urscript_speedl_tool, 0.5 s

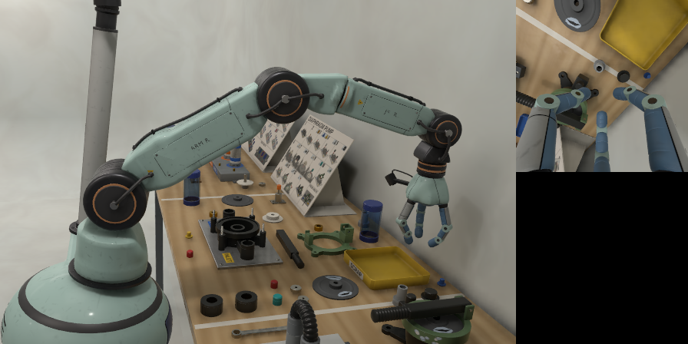R 390 462 1037, 0 100 1, 95 0 31, 39, tips 0 -28 146, 24 14 146, -24 14 146. Base. Camera 641, 2 30 95, 100 -5 0

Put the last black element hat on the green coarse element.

speedl(in_tool([0.005, 0.024, 0.024, -0.09, -0.02, 0.38]), a=5)
rq_move(185)
set_thumb([0.000, 0.000, 0.000])
set_index([0.000, 0.000, 0.000])
set_middle([0.000, 0.000, 0.000])
set_base([0.000, 0.001, 0.000])
